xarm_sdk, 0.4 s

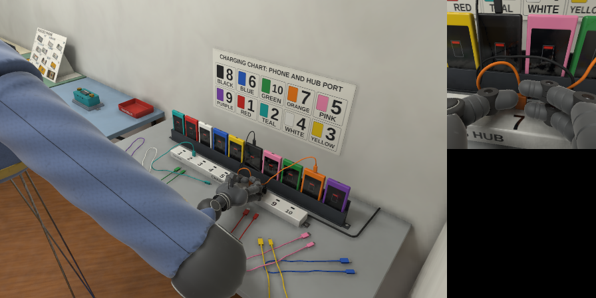R 768 -332 906, 96 21 -20, 21 -98 -3, 4, tips 0 -16 160, 15 6 162, -15 15 161. Base. Camera 39 -950 1661, 58 61 -54, 73 -69 1
arm.set_servo_cartesian([767.6, -332.5, 906.4, -170.9, -78.1, 3.1])
arm.set_gripper_position(20)
arm.move_thumb(0.0, -15.8, 159.5)
arm.move_index(15.2, 5.7, 161.8)
arm.move_middle(-15.2, 14.9, 161.3)
base.move(0.0, 0.0, 0.0)

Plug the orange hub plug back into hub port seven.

arm.set_servo_cartesian([766.6, -331.0, 896.1, -186.4, -75.1, 18.2])
arm.set_gripper_position(0)
arm.move_thumb(0.0, 8.1, 143.5)
arm.move_index(15.2, -14.2, 147.7)
arm.move_middle(-15.2, -6.3, 149.1)
